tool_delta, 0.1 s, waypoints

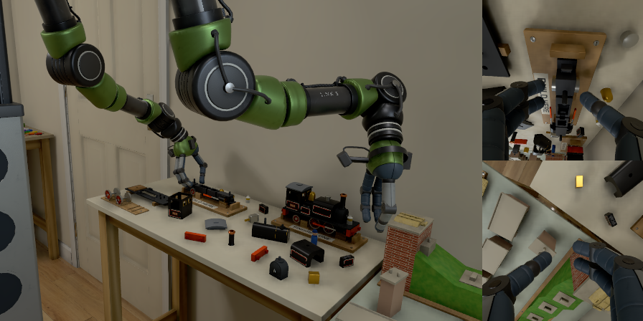R 268 284 686, 0 100 0, 1 0 100, 25, tips 0 -22 145, 12 20 147, -12 20 147. L -138 395 1222, 29 91 -28, 68 1 73, 42, tips 0 30 146, 12 -29 146, -12 -29 146. Base. Camera 452, 1 25 97, 100 -4 0

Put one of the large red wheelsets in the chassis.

R501500499499499500501t500500500i500500500m500500500 L497479470500500500501t500501500 B500500500
